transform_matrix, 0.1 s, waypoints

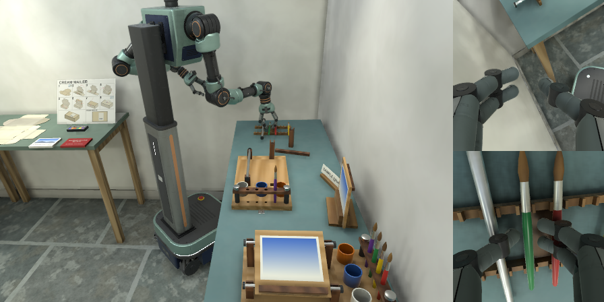R 447 -256 28, 9 -12 -99, 65 -74 15, 20, tips 0 -19 145, 12 18 146, -12 18 147. L 284 154 191, 44 -57 -70, -90 -27 -34, 22, tips 0 20 146, 12 -19 147, -12 -19 146. Base. Camera -733 -1390 767, 53 70 -48, 78 -63 -6
right matrix: 0.751 0.653 0.094 0.447 0.660 -0.742 -0.120 -0.256 -0.009 0.152 -0.988 0.028; gripper: 0.020; thumb: 0.000 -0.019 0.145; index: 0.012 0.018 0.146; middle: -0.012 0.018 0.147
left matrix: -0.005 -0.900 0.436 0.284 -0.777 -0.271 -0.568 0.154 0.629 -0.342 -0.698 0.191; gripper: 0.022; thumb: 0.000 0.020 0.146; index: 0.012 -0.019 0.147; middle: -0.012 -0.019 0.146
base: 0.000 0.000 0.000

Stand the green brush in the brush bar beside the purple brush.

right matrix: 0.749 0.655 0.098 0.447 0.663 -0.739 -0.123 -0.256 -0.009 0.157 -0.988 0.029; gripper: 0.014; thumb: 0.000 -0.015 0.146; index: 0.012 0.013 0.146; middle: -0.012 0.013 0.147
left matrix: -0.005 -0.900 0.436 0.283 -0.778 -0.271 -0.567 0.153 0.629 -0.342 -0.698 0.192
